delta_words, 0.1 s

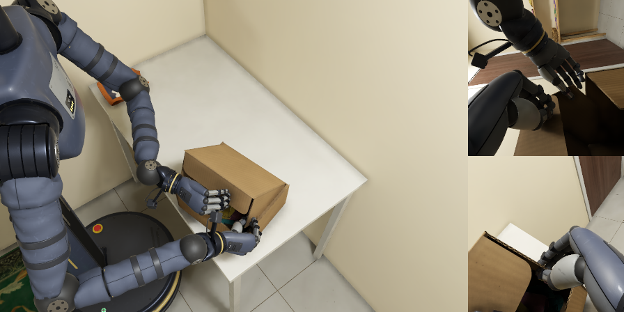R 48 988 482, 27 49 83, 89 19 -41, 0, tips 16 36 124, 20 51 125, 4 52 125, -13 61 121, -27 51 109. L -30 934 515, 86 45 25, -38 23 89, 0, tips 14 -46 122, 22 -55 126, 3 -49 126, -12 -47 121, -27 -49 110. Base. Camera 1933, 0 81 59, 100 0 0

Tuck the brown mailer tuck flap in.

R down 2 tipaway 0t502511496i500496498m500495497r500500500l492501500 L right 4 down 3 away 5 tipaway 0t500500501i500501500m500500500r500497500l500496500 B500500500
